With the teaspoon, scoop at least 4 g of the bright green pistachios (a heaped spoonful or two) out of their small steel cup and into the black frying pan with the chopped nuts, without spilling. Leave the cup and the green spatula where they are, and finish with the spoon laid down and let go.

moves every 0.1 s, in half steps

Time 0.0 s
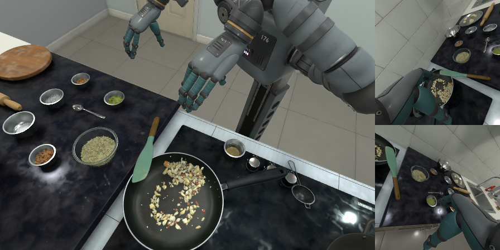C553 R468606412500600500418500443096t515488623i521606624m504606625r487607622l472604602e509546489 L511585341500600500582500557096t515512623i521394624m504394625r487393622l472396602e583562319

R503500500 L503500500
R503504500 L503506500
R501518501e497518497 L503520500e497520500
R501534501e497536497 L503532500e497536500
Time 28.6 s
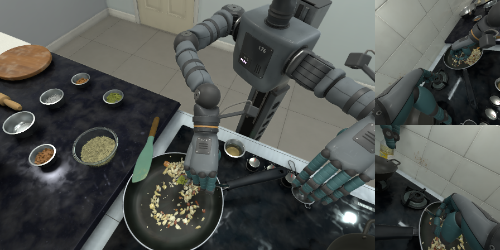C553 R518625298516593466473471408000t518536606i519553609m506544567r490542560l479541554e501595403 L567594296500600500582500557096t515512623i521394624m504394625r487393622l472396602e630594319

R492504497491508465500
R489504497492510466500e496516504 Le499502499
R484496498492510466500e496508504
R482490501492508466500e493514507
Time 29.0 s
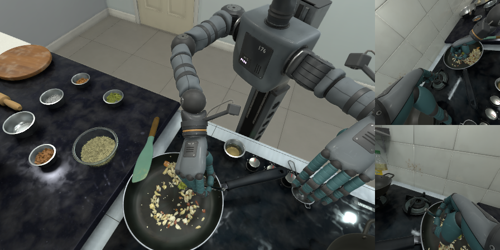C553 R516625296539582458458475413000t518536606i519553608m506544567r490542560l479541554e499599405 L567594296500600500582500557096t515512623i521394624m504394625r487393622l472396602e630594319

R480488505491506465500e490516507
R482486507491506465500e491514506
R477488508492506466500e493518507
R477488508489506466500e491516508
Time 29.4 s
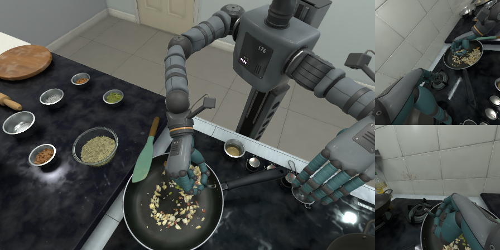C553 R511622296557565450448482416000t518536606i519553608m506544567r490542560l479541554e496602408 L567594296500600500582500557096t515512623i521394624m504394625r487393622l472396602e630594319

R477488508489506466500e494522508
R476488510491506467500e496522507
R481492510493504473500e499518504
R486494508495504480500e500516503
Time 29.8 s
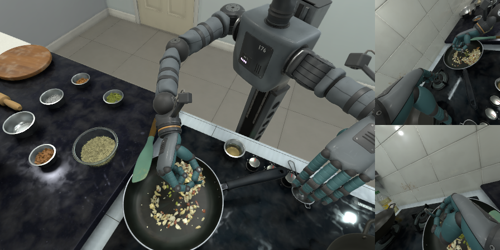C553 R506620297569546444441490420000t518536606i519553608m506544567r490542560l479541554e494606410 L567594296500600500582500557096t515512623i521394624m504394625r487393622l472396602e630594319

R494494506496502490500e501506499
R500496506e503502497
R503498506500500500500
hold
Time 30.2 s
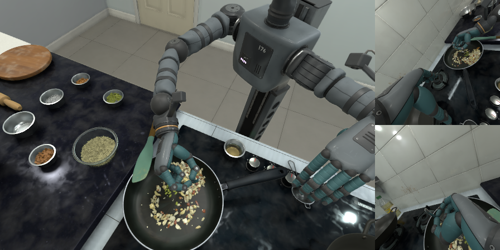C553 R505619297570542442440491421000t518536606i519553608m506544567r490542560l479541554e494607411 L567594296500600500582500557096t515512623i521394624m504394625r487393622l472396602e630594319

R501498504
R501498504
hold
hold
R503498506
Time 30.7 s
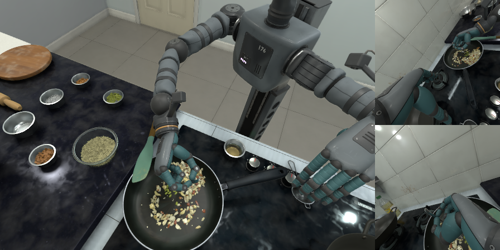C553 R505619297570542443440492420000t518536606i519553608m506544567r490542560l479541554e494607411 L567594296500600500582500557096t515512623i521394624m504394625r487393622l472396602e630594319

R504496507
hold
hold
hold
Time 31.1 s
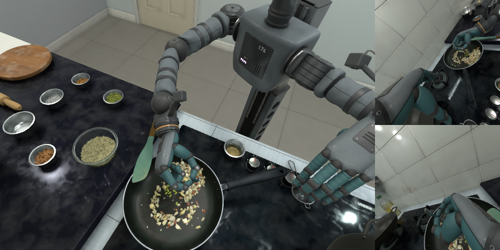C553 R506619297570542443440492420000t518536606i519553608m506544567r490542560l479541554e494606411 L567594296500600500582500557096t515512623i521394624m504394625r487393622l472396602e630594319

R496486510500502500500t499502499i501495496
R490472518500504500500
R481452529499508501500
R473440541497510500500
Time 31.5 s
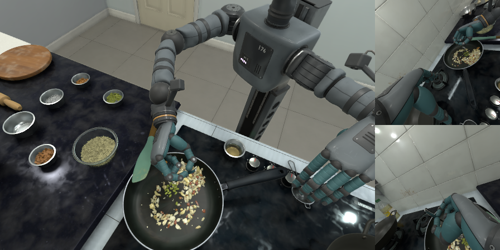C553 R502611301567542439437491423000t518536606i519553608m506544567r490542560l479541554e490601415 L567594296500600500582500557096t515512623i521394624m504394625r487393622l472396602e630594319

R461446557497514500500
R451460570499518501500
R447474574500520500500e479424573
R448486573499522499500e496410565
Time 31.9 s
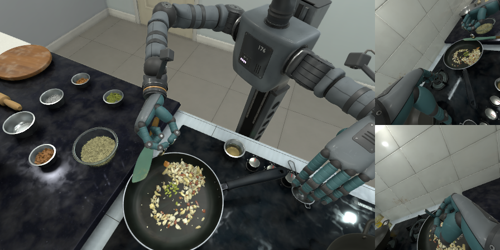C553 R490604315558542430426490433000t518536606i519553608m506544567r490542560l479541554e484586430 L567594296500600500582500557096t515512623i521394624m504394625r487393622l472396602e630594319

R458492560497518500500e518402541
R471496548500512500500e531414517
R473498541500512500500
R473500541500510500500
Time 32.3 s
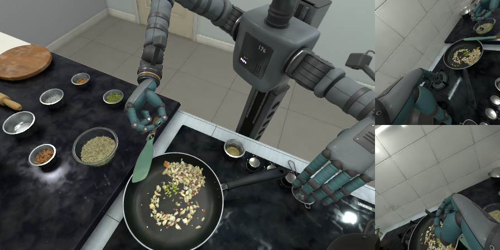C553 R482603325550541424420489441000t518536606i519553608m506544567r490542560l479541554e489567437 L567594296500600500582500557096t515512623i521394624m504394625r487393622l472396602e630594319

R467498549500512500500
R451498567499518501500e507476541
R442498578499522501500e501484555
R438502583499524501500e498492558
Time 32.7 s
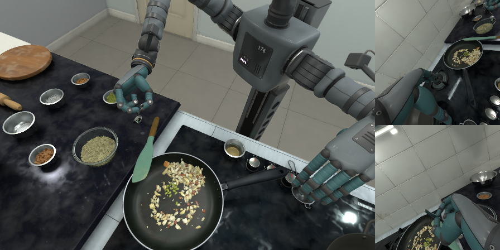C553 R472602337540540418413488452000t518536606i519553608m506544567r490542560l479541554e491561447 L567594296500600500582500557096t515512623i521394624m504394625r487393622l472396602e630594319

R440506581499522501500e495502558
R441514580499522501500e488518562
R441520577499522501500e482530565
R441524577499522501500e482538565
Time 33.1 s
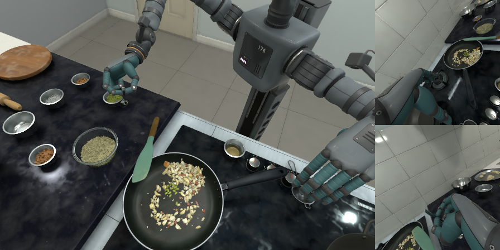C553 R456606356523539411406487470000t518536606i519553608m506544567r490542560l479541554e489564461 L567594296500600500582500557096t515512623i521394624m504394625r487393622l472396602e630594319

R444528577499520501500e486542561
R448530573499520501500e489544555
R450534569499520501500e492542547
R451536564499518501500e494540540
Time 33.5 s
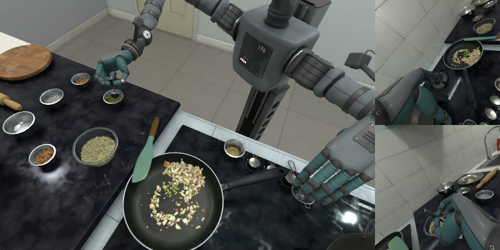C553 R444613371509538408402486485000t518536606i519553608m506544567r490542560l479541554e487573474 L567594296500600500582500557096t515512623i521394624m504394625r487393622l472396602e630594319

R458540557500516500500e495538532
R467540546500512500500
R476536532500508500500
R486524520499506501500
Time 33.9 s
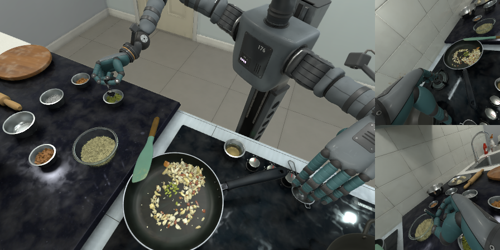C553 R436621380501538408401486493000t518536606i519553608m506544567r490542560l479541554e486581480 L567594296500600500582500557096t515512623i521394624m504394625r487393622l472396602e630594319

R496512510
R501502504500502500500
hold
hold
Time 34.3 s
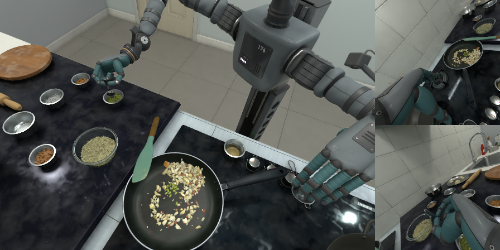C553 R436622381500538407401486495000t518536606i519553608m506544567r490542560l479541554e486582481 L567594296500600500582500557096t515512623i521394624m504394625r487393622l472396602e630594319

R501500501
R504498501500496500500
R506496503500488500500
R507496504500484500500
